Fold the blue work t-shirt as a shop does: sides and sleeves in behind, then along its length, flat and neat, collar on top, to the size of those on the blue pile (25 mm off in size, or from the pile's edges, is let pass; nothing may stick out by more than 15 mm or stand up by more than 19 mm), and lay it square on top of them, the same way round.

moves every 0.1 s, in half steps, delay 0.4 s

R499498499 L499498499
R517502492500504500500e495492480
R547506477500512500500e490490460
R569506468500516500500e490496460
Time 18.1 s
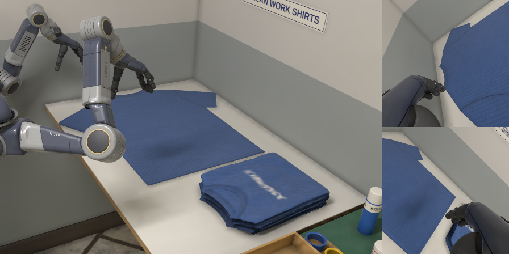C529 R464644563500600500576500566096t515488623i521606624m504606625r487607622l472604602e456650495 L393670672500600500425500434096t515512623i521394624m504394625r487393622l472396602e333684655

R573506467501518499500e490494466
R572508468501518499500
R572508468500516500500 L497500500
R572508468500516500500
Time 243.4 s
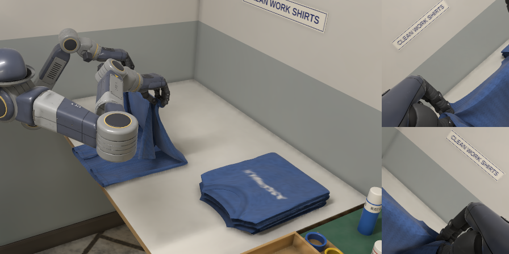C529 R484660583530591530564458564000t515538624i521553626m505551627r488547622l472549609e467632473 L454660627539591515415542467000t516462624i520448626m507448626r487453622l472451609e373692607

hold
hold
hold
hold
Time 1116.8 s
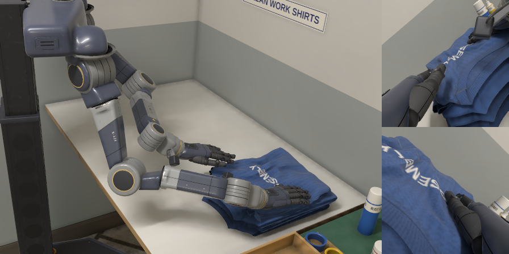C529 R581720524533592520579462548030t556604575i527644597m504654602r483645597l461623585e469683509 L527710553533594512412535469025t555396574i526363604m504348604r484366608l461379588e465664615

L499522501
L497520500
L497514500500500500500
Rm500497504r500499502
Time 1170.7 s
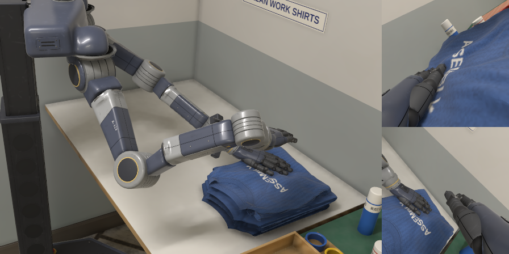C529 R560663507514597522553474580030t556604575i527644597m504653602r482645597l461623585e478661484 L573721567538592489412539525029t556396575i526357598m504346601r482355597l460377585e473656625

L494506503i501498496l500501500
Li501498495m500502503
Li501498495m500502503r500502503
Li501497494m500503503l499501501
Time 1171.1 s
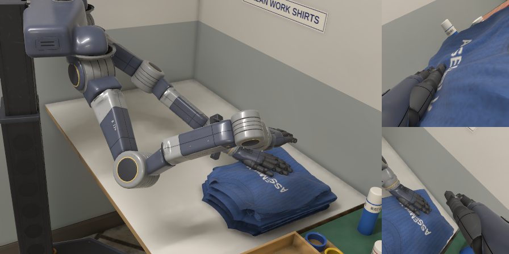C529 R560663507514597522553474580030t556604575i527644597m504653602r482645597l461623585e478661485 L573722567539592489412540525031t556396575i527355596m504345600r482354596l460377585e472657623

Li501497493m500503503
Lt500500499i501497493m500503503
Li501497493
L494504503i501497493m499503504
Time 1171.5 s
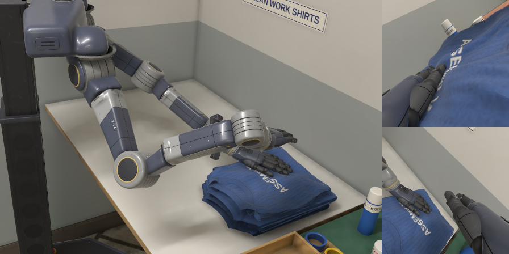C529 R560663507514597522553474580030t556604575i527644597m504653602r482645597l461623585e478661485 L573722567539592489412540525031t556396575i527354594m505345601r482354597l460377584e472657623

L494494503i501498494r500502501
L494484503i500500499m500504504
L496478501t500500501i500503504l500500501
L496474501i499503504m500502502r501502500
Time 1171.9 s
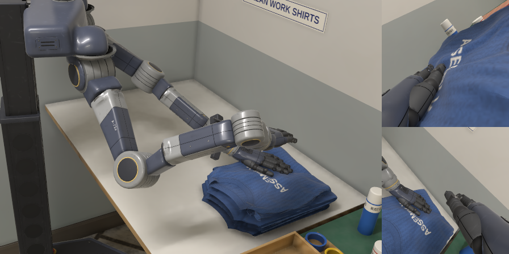C529 R560663507514597522553474580030t556604575i527644597m504653602r482645597l461623585e478661485 L573722567539592489412540525032t555396574i527352591m504346601r482354597l460377585e472657623

L496472501i500501502m500499500r501502499l501500500
L494472503i500499499m500498498r500498496
L494476500m500498498r499496496
L492482500m500499498r499498499
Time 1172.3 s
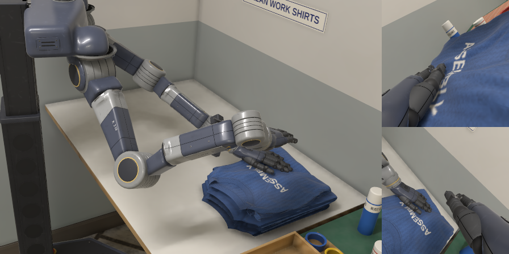C529 R560663507514597522553474580030t556604575i527644597m504653602r482645597l461623585e478661485 L573718567538592489411539525029t556396574i527355595m504349605r482358602l460377585e473657626

L485486495r500499500
L476488492500498500500r500499500e501500513
L466488488r500499499
L459488483
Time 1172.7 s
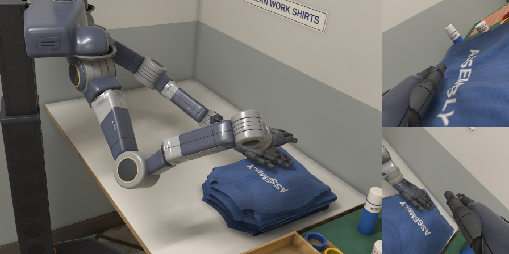C529 R560663507514597522553474580030t556604575i527644597m504653602r482645597l461623585e478661484 L573713567537592489411539525030t556396575i527355595m504347603r482356597l461378585e474656630

L457492483
L455494482501498501500
L457498483
L459498483
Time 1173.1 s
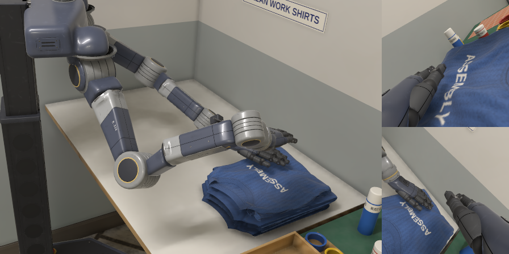C529 R560663507514597522553474580030t556604575i527644597m504653602r482645597l461623585e478661484 L567711564538592489411539524030t556396575i527355595m504347602r482355598l461378585e473656633

L458500482
L455502482e496506498
L455504482500498500500
L459504483
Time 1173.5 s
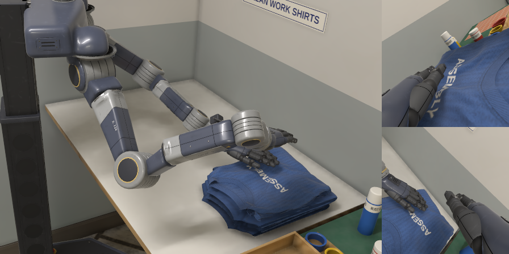C529 R560663507514597522553474580030t556604575i527644597m504653602r482645597l461623585e478661484 L559710560537592490411538523030t556396575i527355595m504347602r482355597l461378585e471660636

L467506485
L475506491501500501500
L485508495
L494512500
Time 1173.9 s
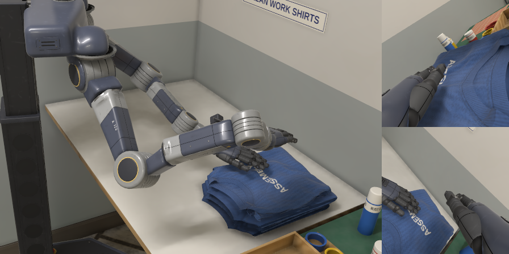C529 R560663507514597522553474580030t556604575i527644597m504653602r482645597l461623585e478661485 L550711556537592491410538522030t556396575i527355595m504347602r482355597l461378585e469662636

L499518501
L497522500
L496524501
L497526503
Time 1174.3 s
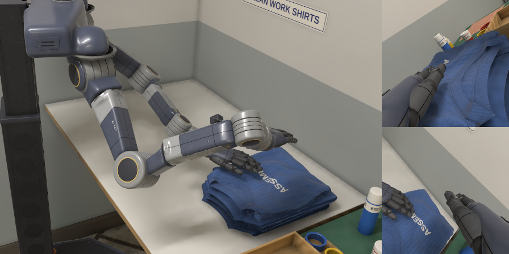C529 R560663507514597522554474580030t556604575i527644597m504653602r482645597l461623585e478661485 L546713554537593491410538523030t556396575i527355595m504347602r482355597l461378585e468664635

L499524501
L499520501
L496512501
hold
